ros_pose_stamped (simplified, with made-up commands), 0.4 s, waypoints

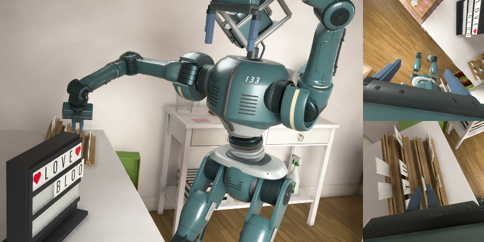R 273 -591 113, -33 -37 -87, -75 66 0, 15. L 399 121 556, 0 0 -100, 0 -100 0, 110. Base. Camera 1288 646 637, -78 -56 -28, -61 79 11
right_pose: {position: {x: 0.2729, y: -0.5912, z: 0.1131}, orientation: {x: 0.398, y: -0.881, z: 0.103, w: 0.234}}
right_gripper: {position: 0.0150}
left_pose: {position: {x: 0.3989, y: 0.1206, z: 0.5559}, orientation: {x: 1.000, y: 0.000, z: 0.000, w: 0.000}}
left_gripper: {position: 0.1100}
base: {forward: 0.0000, left: 0.0000, turn_left: 0.000}

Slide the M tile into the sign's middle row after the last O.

right_pose: {position: {x: 0.2729, y: -0.5912, z: 0.0811}, orientation: {x: 0.398, y: -0.881, z: 0.103, w: 0.234}}
left_pose: {position: {x: 0.3988, y: 0.1207, z: 0.5553}, orientation: {x: 1.000, y: 0.000, z: 0.000, w: 0.000}}
base: {forward: 0.0004, left: 0.0001, turn_left: 0.000}
